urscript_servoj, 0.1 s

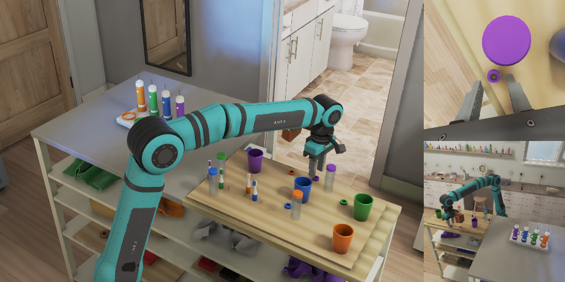R joints 31 14 86 0 80 -107, 692 -381 927, -1 1 -100, -97 25 1, 36. Base. Camera -548 -732 1856, 72 43 -55, 51 -86 -1
servoj([0.5441, 0.2433, 1.5040, 0.0028, 1.3981, -1.8614])
rq_move(171)
set_base([0.000, 0.000, 0.0000])

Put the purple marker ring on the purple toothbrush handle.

servoj([0.5497, 0.2460, 1.5109, 0.0065, 1.3819, -1.8590])
set_base([0.000, 0.000, -0.0001])
